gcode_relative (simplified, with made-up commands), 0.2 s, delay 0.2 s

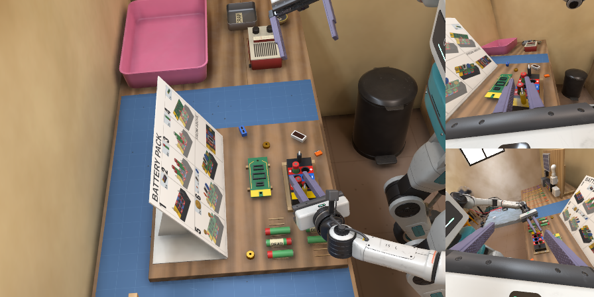R 455 -106 363, -12 90 -41, 90 -7 -42, 128. L 498 118 100, 26 -93 -27, -96 -28 1, 27. Base. Camera 606 1026 1266, 6 -66 -75, -100 1 -9

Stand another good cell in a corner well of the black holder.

T2 G91 G1 X0.1 Y0.0 Z2.1 A0.0 B0.0 C0.0 S31.5
